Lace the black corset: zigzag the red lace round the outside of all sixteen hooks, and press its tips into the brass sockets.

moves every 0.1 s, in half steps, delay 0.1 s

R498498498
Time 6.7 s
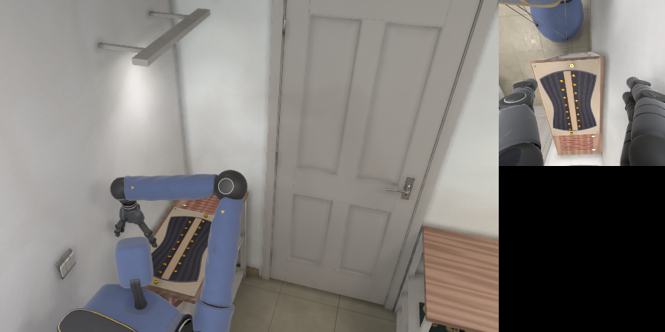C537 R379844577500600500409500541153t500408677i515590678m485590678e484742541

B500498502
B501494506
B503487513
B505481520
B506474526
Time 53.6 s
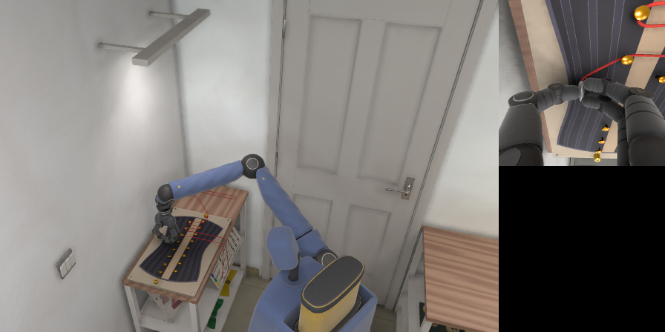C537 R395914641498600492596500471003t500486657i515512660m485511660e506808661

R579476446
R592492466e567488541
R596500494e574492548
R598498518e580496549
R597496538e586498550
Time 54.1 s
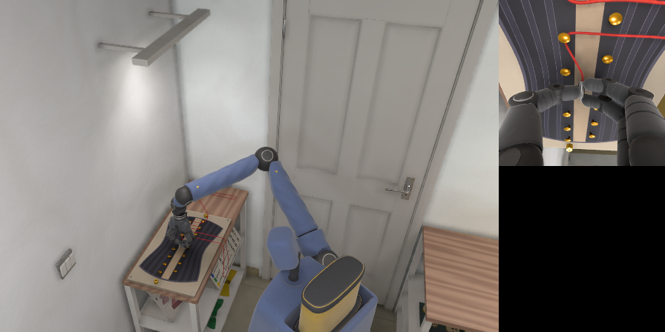C537 R418911632497600492596501471003t500486657i515512660m485511660e522803669

R593486543500500500500e591496543
R582452522501498506500e600482532
R570420496502498514500e606472521
R564402485505498518500e609466512
R564404483505498518500e610472508
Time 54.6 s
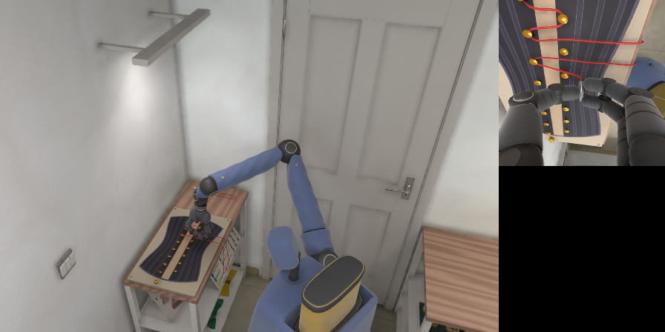C537 R440899637489599493596509472003t500486657i515512660m485511660e549798678

R562404485503498520500e612478506
R562404485503498520500e614482504
R564404485505498518500e611484500
R562404483505498518500e609492498
R562404483503498520500e609498496
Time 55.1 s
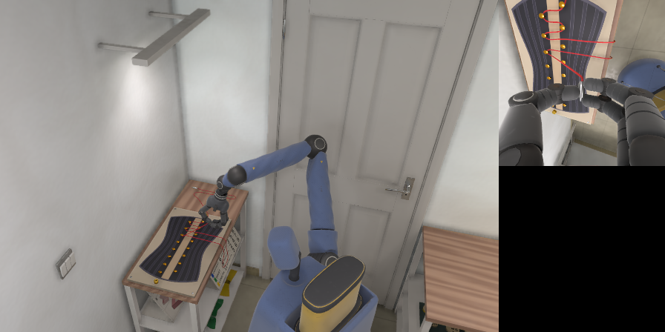C537 R457874633471596498593528475003t500486657i515512660m485511660e580791679

R562404485503498520500e610502494
R564404485503498518500e606504493
R564406483505498518500e602508491
R562406483505498519500e600514489
R562406483503498520500e597518488
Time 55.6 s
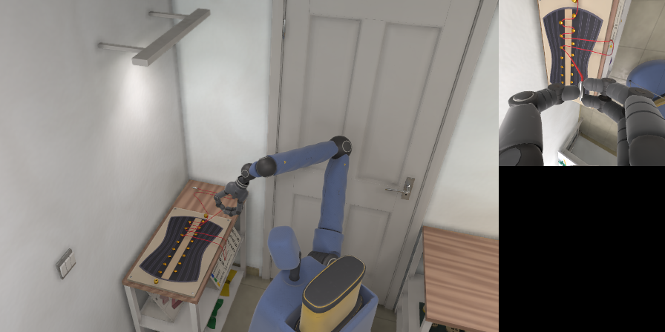C537 R474848629453588501586546478003t500486657i515512660m485511660e609791676

R562404485503498520500e593522486
R562404483505498519500e587524487
R562406483505498519500
R562406483503498520500e561536503
R562406483503498518500e553538506
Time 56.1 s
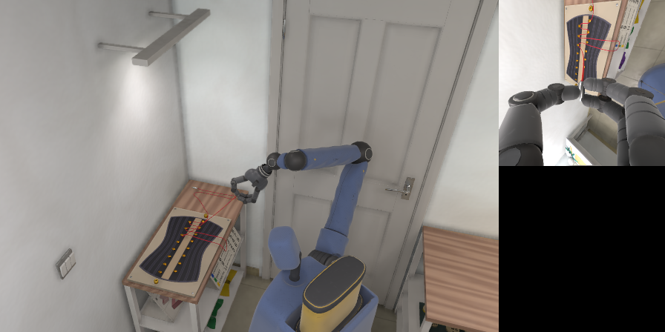C537 R490823625437577503576563482003t500486657i515512660m485511660e633795671

R562406485505498518500e558530494
R562406483505498519500e562526485
R564406481505498519500e560526485
R562406483505498519500e555526486
R560406483505498519500e538526496
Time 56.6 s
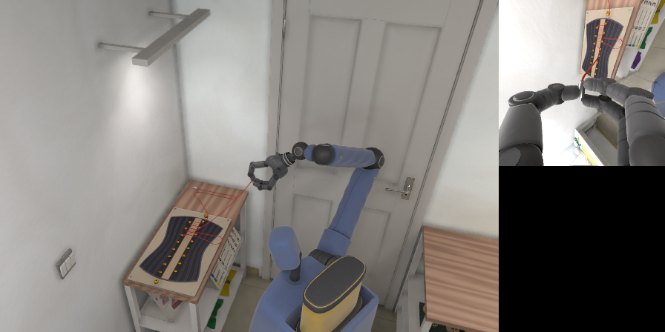C537 R508798621424564505563576486003t500486657i515512660m485511660e648802669

R560406483505498519500e527526504
R560408483505498519500
R562406483503500522500
R564406481503500522500
R562408483505498519500e536514485
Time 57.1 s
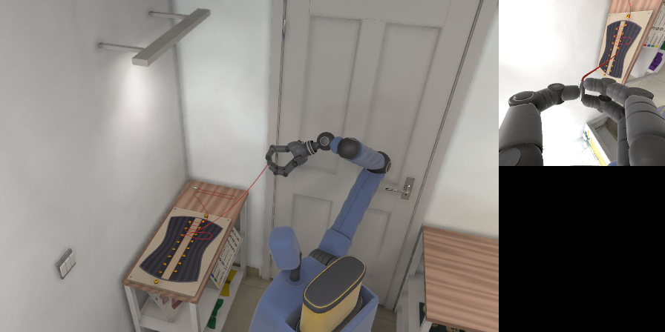C537 R524772618413548506547587490003t500486657i515512660m485511660e656806666

R560406483505498519500e534512483
R560406483505498521500e528510486
R560408483505498521500e521508491
R558412483505500519500e511504494
R554420484505500518500e506502497
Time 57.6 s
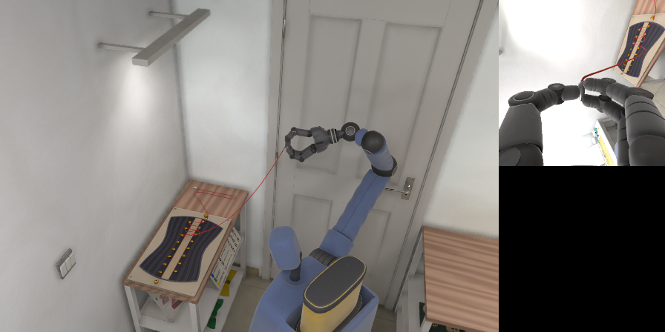C537 R541747614405531506531595495003t500486657i515512660m485511660e662806662

R542432486502500516500e504504499
R533448489502500512500e504504499
R517472493501500506500
hold
R499496494502500502500
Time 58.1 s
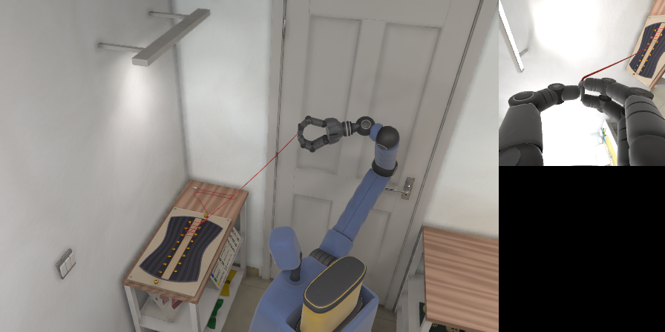C537 R550734612402521506521598496003t500486657i515512660m485511660e662805660

hold
R499498496
hold
hold
R481534497499500490500
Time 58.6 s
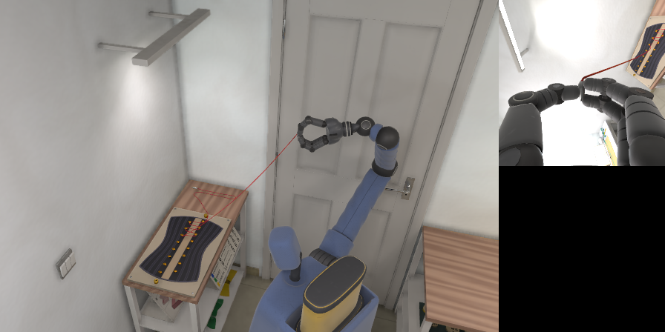C537 R550734612402521506521598497003t500486657i515512660m485511660e662805660

R465570499495502482500
R453588499495502479500
R453592499495502477500e494512515
R454594501494502475500e492508513
R455594498496500474500e488506514
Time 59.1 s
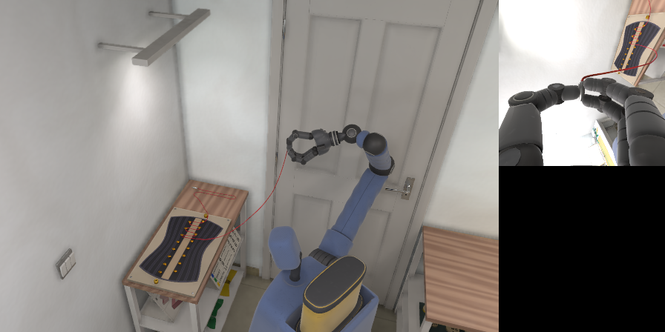C537 R540754613407537506536593492003t500486657i515512660m485511660e659806663

R453594499496500474500e484504516
R451594499494502475500e482502515
R453594499494502475500e478500515
R453594499497502476500e476502518
R454592501497502476500e472500518
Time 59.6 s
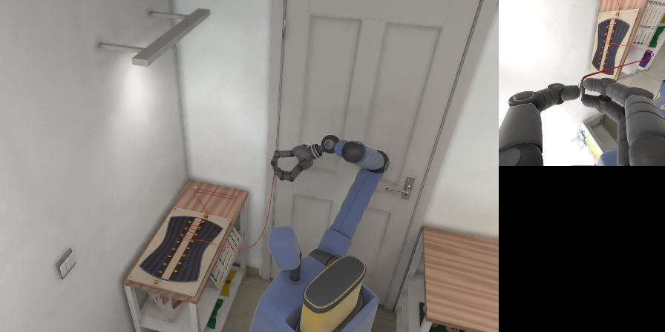C537 R527781613418557506556582488003t500486657i515512659m485511660e654805667

R454594501494502475500e470498518
R453594499494502475500e466496519
R453592499495500477500e462496520
R452594501495500477500e458496520
R452594501495502477500e465490511
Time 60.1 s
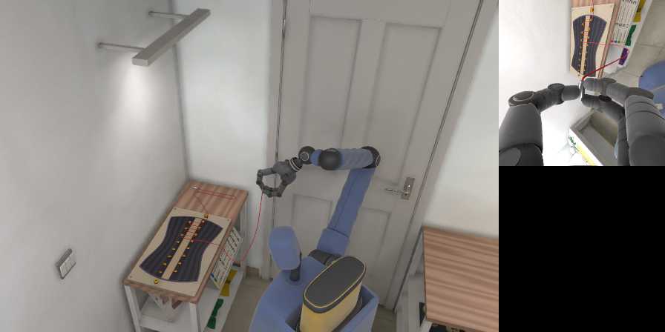C537 R515808615433574503572567483003t500486657i515512659m485511660e644802672

R453594499497502476500e472484502
R455594498497502476500e460486506
R453594499495502477500e444490516
R450594501495502477500e434494522
R452594501495502477500e429494523
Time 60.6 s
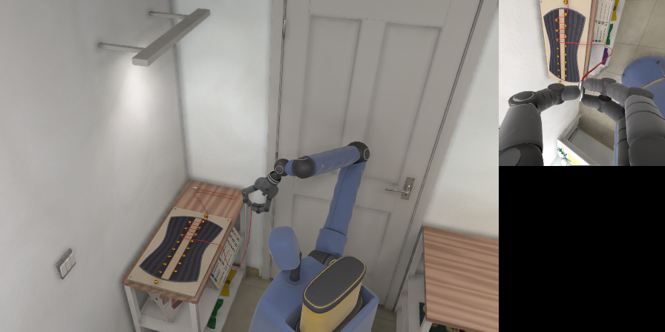C537 R502834616451587501585548478003t500486657i515512659m485511660e630797674

R454594501495502477500e426494519
R454594501495502477500e438482505
R452594501497502478500e434482502
R452594501497502478500e417492510
R452596501495502479500e404504518
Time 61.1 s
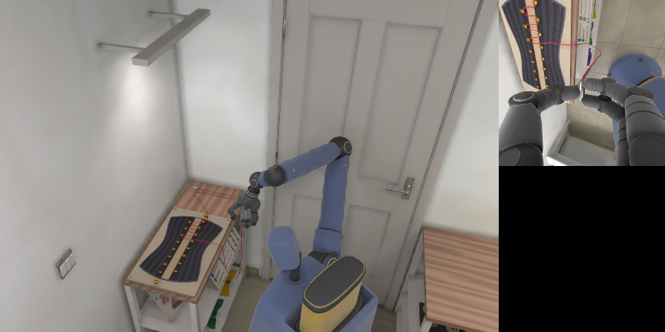C537 R490861617472596497593527475003t500486658i515512659m485511660e610792677

R452596501495502479500e400510519
R450594501497502478500e395514517
R444590502497502480500e393518514
R438586503498502484500e395522511
R430580506498500488500e397526511
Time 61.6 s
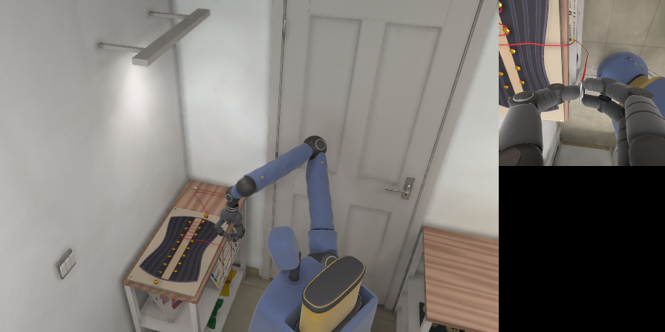C537 R476887618492599493596506472003t500486658i515512659m485511660e580794681

R423572509499500492500e400528507
R415562510499500496500e407528501
R411554511e415530498
R405546514e419528496
R402536518e422524491
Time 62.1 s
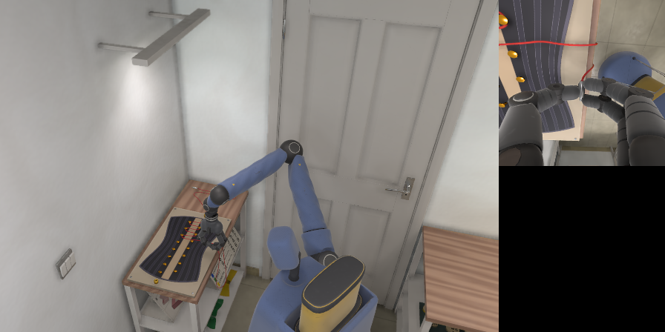C537 R454906622499600491596499472003t500486658i515512659m485511660e552800681

R398524523e427518484
R399512527e430514478
R399502531e434510475
R402498535e438510475
R416496535e446510476
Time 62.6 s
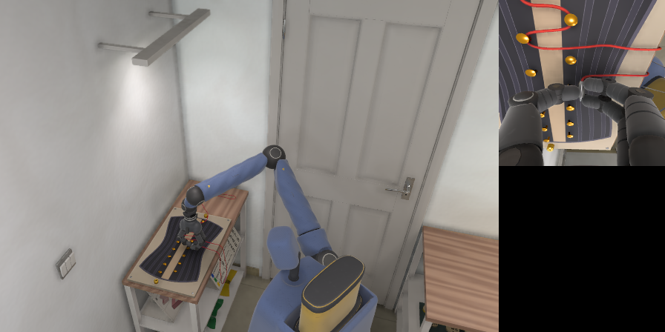C537 R427911629499600491596499472003t500486658i515512659m485511660e531805676

R434494532e459508480
R462492520
R487494506
hold
hold
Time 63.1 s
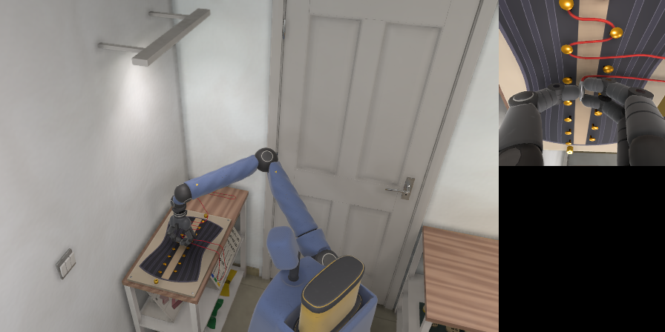C537 R415911635498600491596499472003t500486658i515512659m485511660e522806671

hold
R460496516
R422500534
R408512532
R416520518
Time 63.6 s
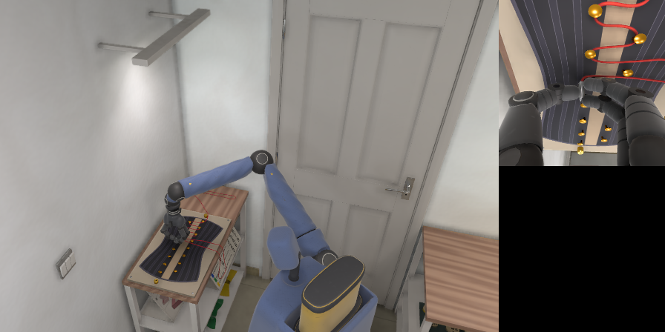C537 R404912640498600491596500472003t500486658i515512659m485511660e516807668

R430516492
R448512465
R473504437e465504471
R499494421
R531476419
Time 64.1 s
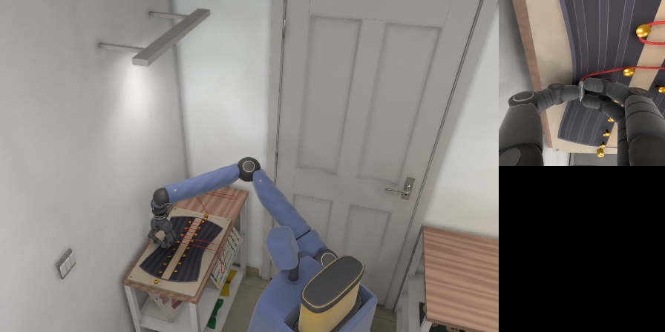C537 R391915633498600491596500472003t500486658i515512659m485511660e501811659

R556468427
R579476446
R592492466
R596500496
R596498520e575496554
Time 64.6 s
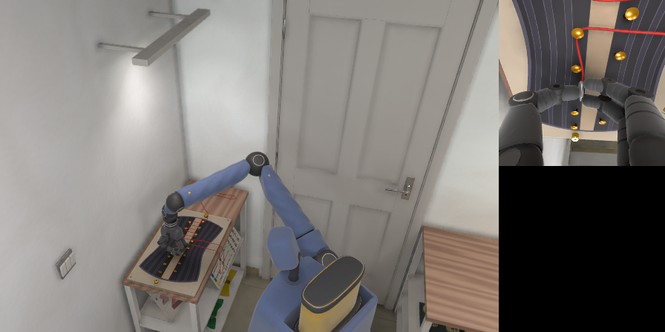C537 R409911618497600492596501472003t500486658i515512659m485511660e511807664

R597494538e582494551
R593486541500500500500e588494548
R582456522501502506500e592482537
R573424499504502512500
R568410484506500515500
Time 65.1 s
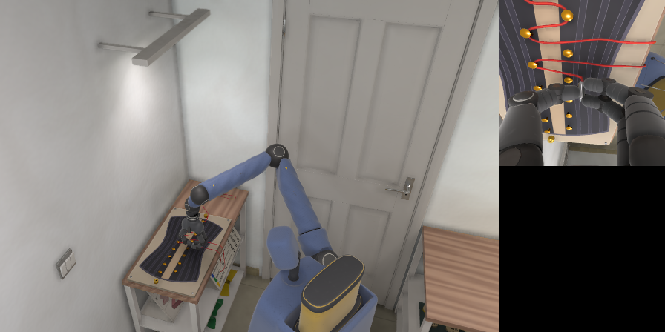C537 R433905626493599493596505471003t500486658i515512659m485511660e535804677

R568410484507500517500
R567410486505500518500e606470509
R567410486505500518500e606472505
R566410484505500518500e605476501
R568410482505500518500e605480499
